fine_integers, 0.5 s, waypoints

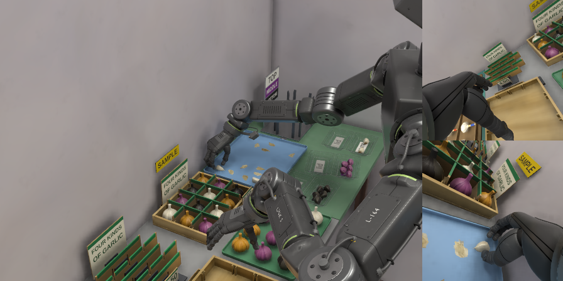R 595 -380 28, 9 -3 -100, 75 66 4, 26, tips 13 20 104, 20 57 105, 5 60 105, -8 34 55, -18 33 50. L 437 181 198, 0 0 -100, -100 0 0, 81, tips 13 10 103, 18 -89 104, 3 -90 105, -11 -90 102, -24 -88 86. Base. Camera 264 1099 1033, 20 -83 -52, -98 -22 -3
59472,-38036,2803,12610,27757,74,2562,1259,2045,10390,1973,5712,10516,529,6022,10464,-820,3361,5488,-1785,3276,4970,43668,18093,19813,22208,-22200,-21,8060,1270,1035,10330,1771,-8903,10425,336,-8953,10525,-1052,-9010,10210,-2365,-8789,8573,0,0,0

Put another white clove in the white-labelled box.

59590,-37829,1586,12616,27741,62,111,1271,2684,10443,2003,4737,10549,525,5157,10521,-821,3458,5554,-1716,3273,5022,43648,18092,19821,22210,-22207,-10,8060,1270,1035,10330,1771,-8903,10425,336,-8953,10525,-1052,-9010,10210,-2365,-8788,8573,-4,-2,0
